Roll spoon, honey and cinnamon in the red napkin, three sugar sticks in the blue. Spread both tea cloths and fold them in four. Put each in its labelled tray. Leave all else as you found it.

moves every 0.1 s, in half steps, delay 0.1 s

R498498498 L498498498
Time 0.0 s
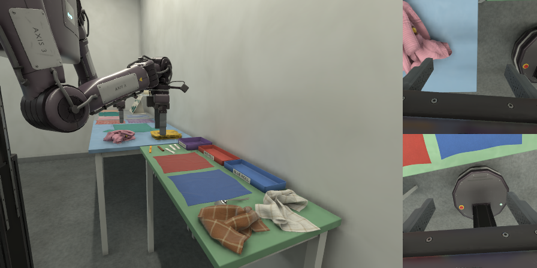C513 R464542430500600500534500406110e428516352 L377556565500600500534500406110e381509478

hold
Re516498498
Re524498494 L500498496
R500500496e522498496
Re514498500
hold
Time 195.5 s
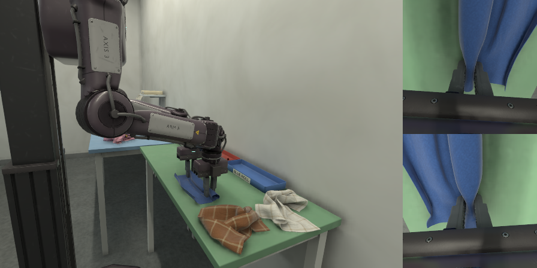C513 R510595416500600500590500544008e451518353 L491595456500600500410500456008e406517470

R496500498500500500495 L496500498
L494500498
hold
R498498498
hold
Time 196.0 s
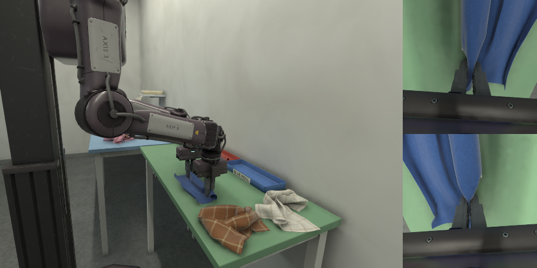C513 R510595416500600500590500544003e451518353 L490595456500600499410500456008e406517470

R498500498
hold
hold
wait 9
R500494498 L498494502
R500488498 L498488502
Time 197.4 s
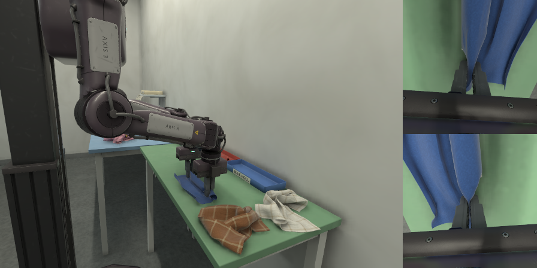C513 R510595416500600500590500544003e451518353 L490595456500600499410499456008e406518470

R500484500 L500484502
R502482500 L500482504
R504480500 L500480504
R506478500 L504480504
R512478500500500496500 L510478504502500498500
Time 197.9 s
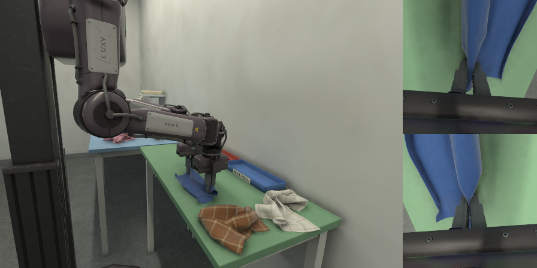C513 R510590416500600500590500544003e449518355 L491591456500600499410500456008e405518468

R518476502500500494500 L516476506504500494500
R528474504502500494500 L526474508504500494500
R534472506502500494500 L532472510504500494500
R538472508502500494500 L536472512504500494500
R538472510502500494500 L536472514504500494500
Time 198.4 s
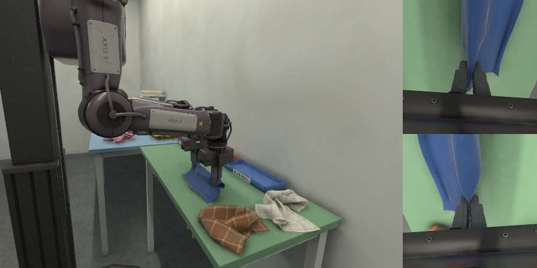C513 R518584418504600502590495544003e451518357 L498584458505600502410506456008e409517469

R538472512502500492500 L536472518504500494500
R538472516504500490500 L536472520504500492500
R540472516504502490500 L536474520504500492500
R542472518504502492500 L538474522506500492500
R542476518504500492500 L540476524506500492500
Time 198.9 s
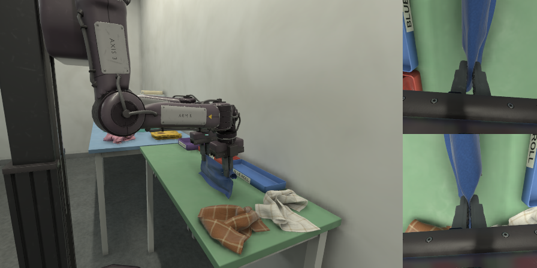C513 R528577423511599506589487543003e457518360 L509577463512599505411513457008e415516472

R544478520504500490500 L542478524504500492500
R546478520504500488500 L544478524504500490500
R548480520504500488500 L546480526506500490500
R550480522504500488500 L548482528506500490500
R552482522504500490500 L550482528506500488500
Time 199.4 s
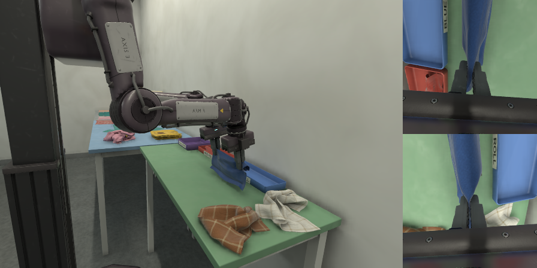C513 R541572429520597510587477543003e466516361 L522572469520597509412522457008e423513477

R554484524506502490500 L550484528506500488500
R554484524506502488500 L550486528506500490500
R554486522504500488500 L550488528506498490500
R552490522504500488500 L552490526506500488495
R550496524506500488500 L552494524506500488500
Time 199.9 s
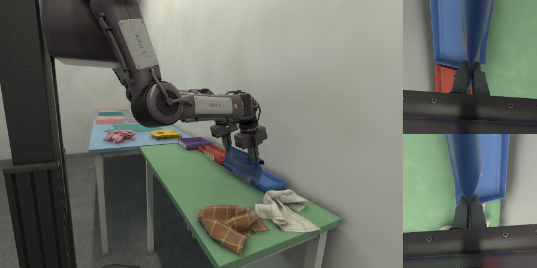C513 R556569436529595514585467542003e477512364 L536570477530594514415533458006e431508482

R550500524506500490500 L550498524504500490500
R548504524504500492500 L548502522504500492500
R548506526504500492500 L548506522504500492500
R548510524504500490500 L548510524504500490500
R544510522504500490500 L544512524504500490500
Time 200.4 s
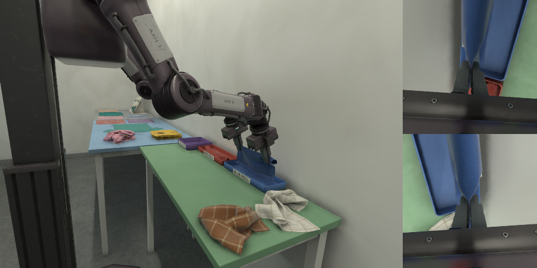C513 R570572443537591518582459540003e487507369 L550572483537591518418541460004e442501483

R526506512 L524506514
L504498504
L496496500
hold
R498498500
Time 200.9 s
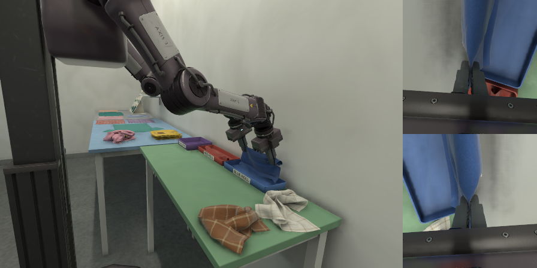C513 R574572444539590519581456540003e489505371 L554573485539590519419544460004e445498482

hold
hold
hold
L494496498
hold
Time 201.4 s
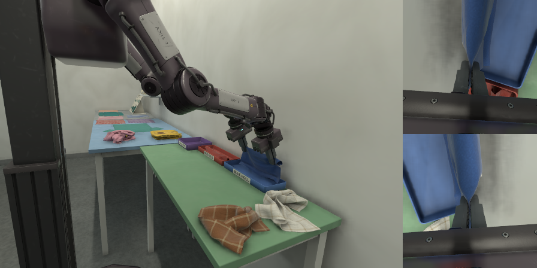C513 R574573445539590519581457540003e490505371 L554573485539590519419544460004e445499482

L494498498
hold
hold
hold
hold
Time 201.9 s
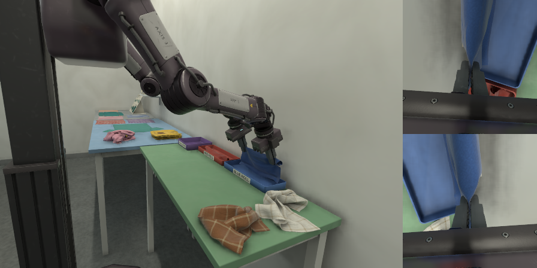C513 R574573445539590519581457540003e490505371 L554573485539590519419544460004e445499482

hold
hold
hold
hold
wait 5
R498508500 L498508500
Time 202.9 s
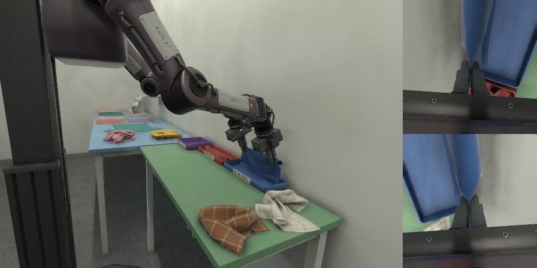C513 R574573445539590519581457540003e490505371 L554573485539590519419544460004e445499482

R498520500 L498520500
R498522500 L498522500
R498520500 L498520502
R496518500 L496518502
R496514498 L494514500
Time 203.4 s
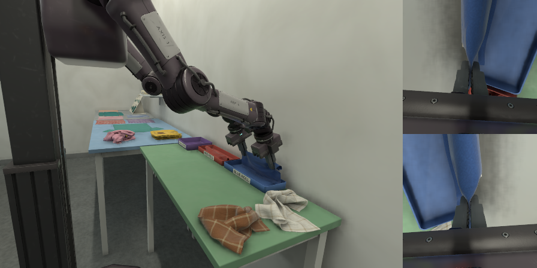C513 R574579445539590519581457540003e490505373 L554579485539590519419544460004e447497480

R494512496 L494510498
R492510496500500502500 L490508496500500502500
R486510494 L486508494
R484506492498500502500 L482508494498500502500
R482506490498500502500 L480506494498500502500
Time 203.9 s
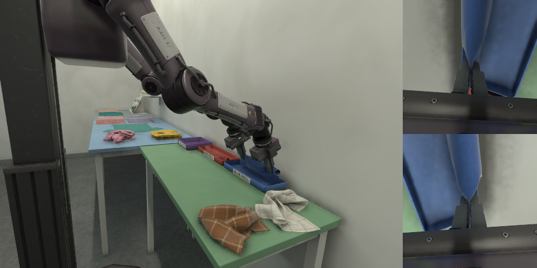C513 R572582444538591518582458540003e489505372 L552582484538591519419542460004e447498480

R482504492498500502500 L480504492498500504500
R480506492498500504500 L480506492498500504500
R480508492498500506500 L480506492498500504500
R482508492498500506500 L478508492498500506500
R480506492498500504500 L480508492498500506500
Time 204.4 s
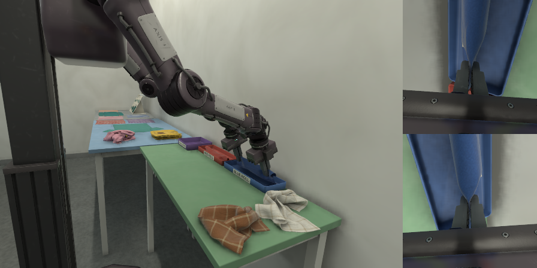C513 R567585441534593517583463541003e488507371 L547585482534593517417538459004e444500480

R480506492498500504500 L482506492496500504500
R484506492496500504500 L482504492496500504500
R484506492496500506500 L482504494498500506500
R484504494e494500510 L484506496498500506500
R486504494498500504500e494502510 L486506494498500504500
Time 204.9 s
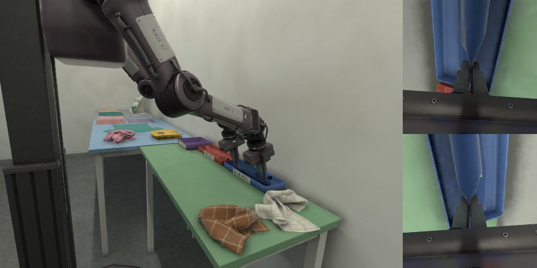C513 R563587440529594514585467541003e485508371 L543587480529595514415532458004e443501479

R488504494498500504500 L488504494498500504500
R492504496498500504500 L490504496498500504500
R492504498498500504500 L492504498498500504500
R496506498 L494506498
R498506500500500502500 L496506500498500502500
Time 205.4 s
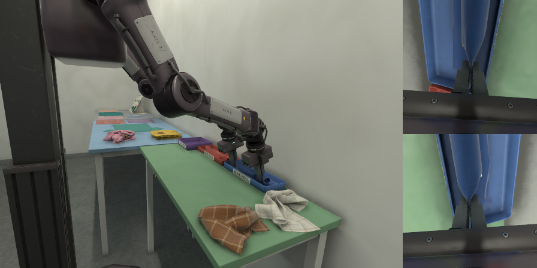C513 R561589439526596512586471542003e485508372 L541589479526596513414529458004e444501478

R498506500498500502500 L498506500
R500508500498500502500 L498506502500500502500
R500510500498500502500 L500506502500500504500
R502508502500500502500 L502508502
L500504502
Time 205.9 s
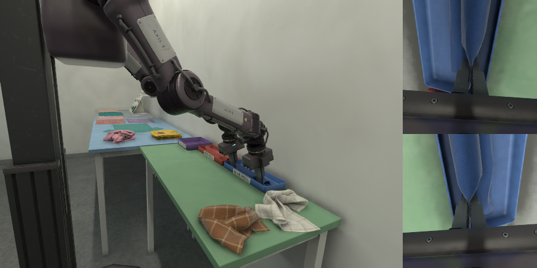C513 R562592439524596511587474542003e487506375 L542592479523597512413526458004e449497476

hold
hold
hold
hold
hold
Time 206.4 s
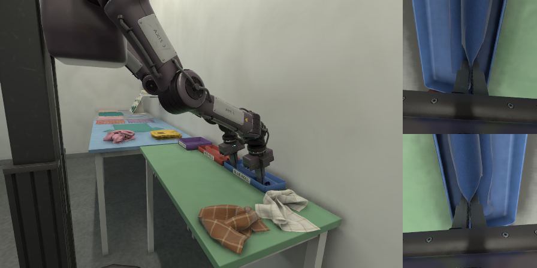C513 R562592439523597512587474542003e487506375 L542592479523596512413526458004e449497476

hold
hold
hold
hold
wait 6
R502500500498500504500 L498498504498500502500
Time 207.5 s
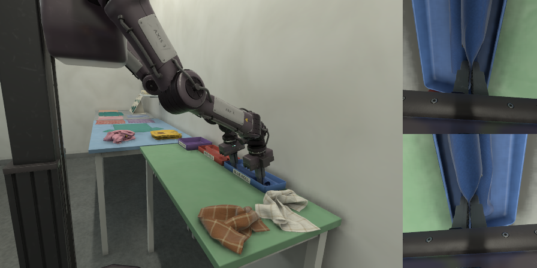C513 R562592439523597512587474542003e487506375 L542592479523597512413526458004e449497476

R506500502496500508500 L506496508496500504500
R508500504496500508500 L516492514496498504500e554448466
R506502502496500508500 L502498504498498506500e548450458
R504500500494500508500 L482504490500502508500e526470472
R502498500496500506500 L484496492500502504500e508492488
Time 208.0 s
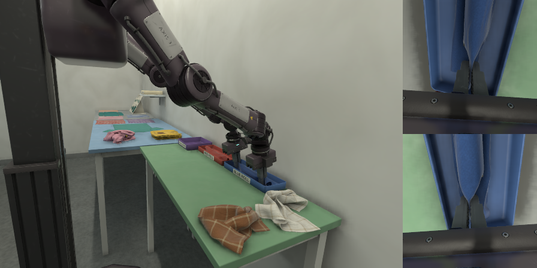C513 R564593440516598509588482543003e493499384 L545593481519598509412521456004e459487469

R498498500498500504500 Le500500498
hold
R496496498
hold
hold
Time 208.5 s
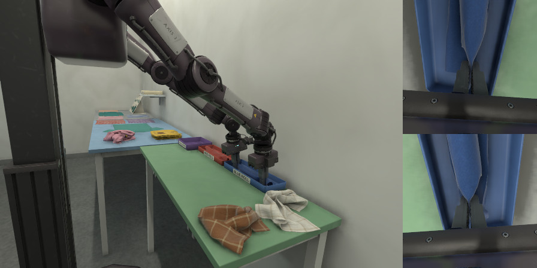C513 R565593440514599507589485544003e495497386 L544593480518598508412520457004e459488468

hold
R494494496
hold
R494496496
hold
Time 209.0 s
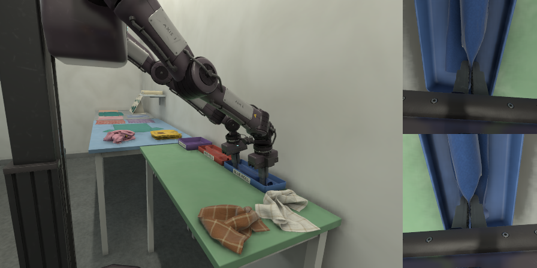C513 R565593440514599507589485544003e495497385 L544593480518598508412520457004e459488468

hold
hold
R496496498500500500510 L490494500500500500510
R496496498500500500506 L492494500500500500505
R498496500500500498513 L492494500500500500512
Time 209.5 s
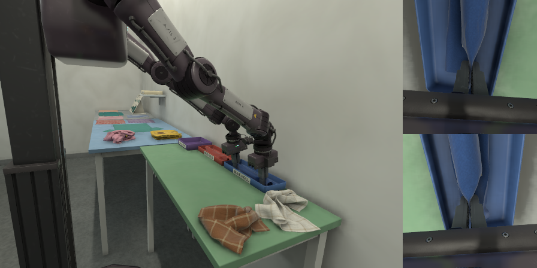C513 R565593440514599507589485543003e495497385 L544593480518598508412520457004e459488468

hold
R496496500500500500500
hold
hold
hold
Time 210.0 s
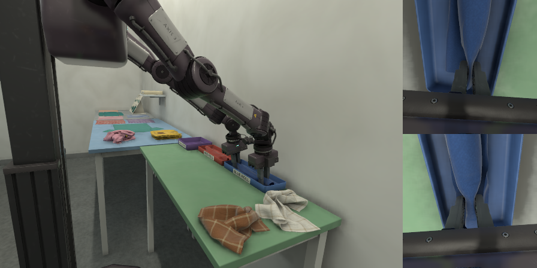C513 R565593440514599507589484543016e495497385 L544593480518598508412520457008e459487468

hold
hold
hold
hold
hold
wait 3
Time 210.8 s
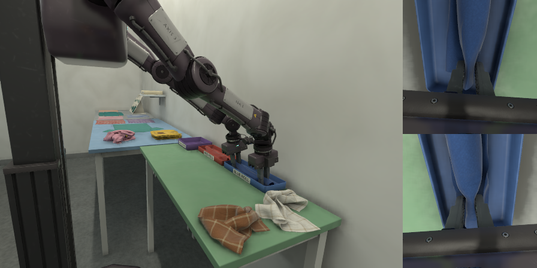C513 R565593440514599507589484543016e495497385 L544593480518598508412520457016e459487468

hold
hold
hold
hold
hold
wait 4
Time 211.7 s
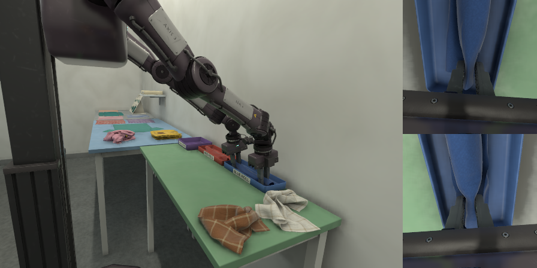C513 R565593440514599507589484543016e495497385 L544593480518598508412520457016e459487468

hold
hold
hold
hold
hold
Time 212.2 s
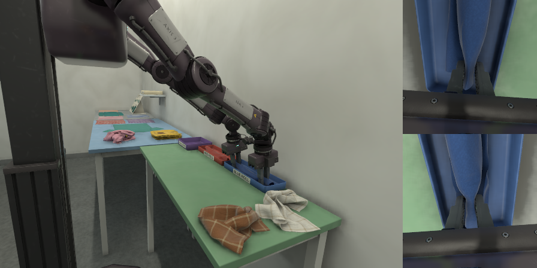C513 R565593440514599507589484543016e495497385 L544593480518598508412520457016e459487468

hold
hold
hold
hold
hold
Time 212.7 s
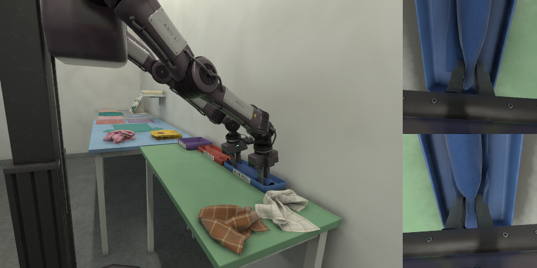C513 R565593440514599507589484543016e495497385 L544593480518598508412520457016e459487468

hold
hold
hold
hold
hold
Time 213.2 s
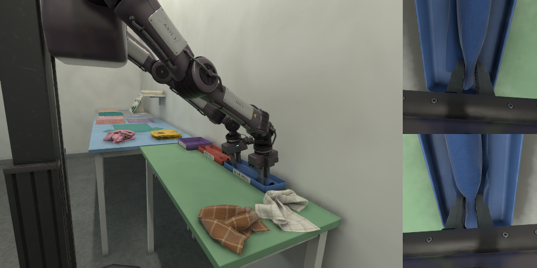C513 R565593440514599507589484543016e495497385 L544593480518598508412520457016e459487468

hold
hold
hold
hold
hold
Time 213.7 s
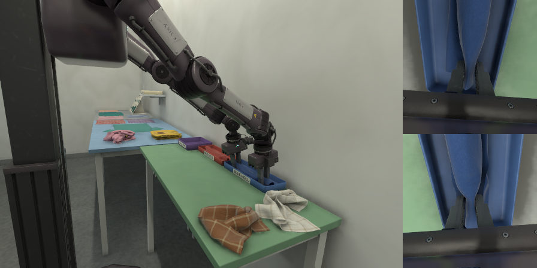C513 R565593440514599507589484543016e495497385 L544593480518598508412520457016e459487468

hold
hold
hold
hold
hold
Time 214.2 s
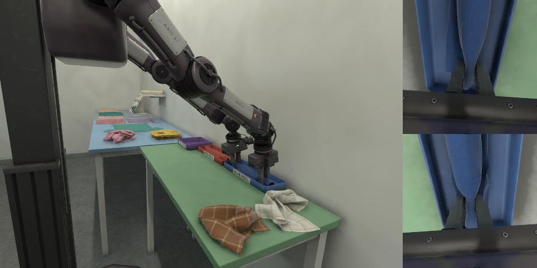C513 R565593440514599507589484543016e495497385 L544593480518598508412520457016e459487468

hold
hold
R496496498500500500508 L492494500500500500508
Le496506502
hold
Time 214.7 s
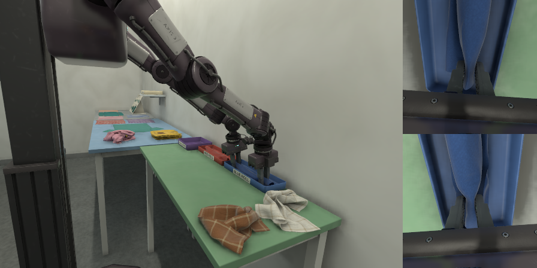C513 R565593440514599507589484544020e495497385 L544593480518598508412520457016e459487468

L490494500
Le500498500
R496496498
hold
hold
